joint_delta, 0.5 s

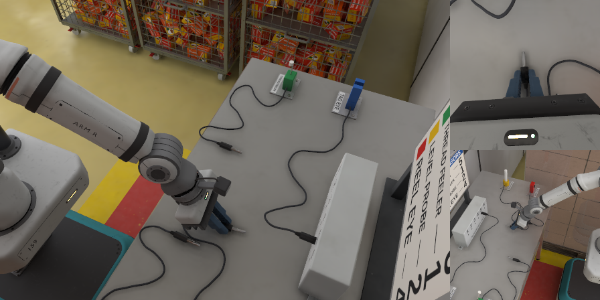R joints -15 18 113 -12 19 19, 622 131 15, 50 6 -86, 11 -99 0, 14. Torso joints 343. Base. Camera 755 -172 709, -24 56 -80, 92 40 0

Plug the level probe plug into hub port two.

R478486450487571540487 B500500500
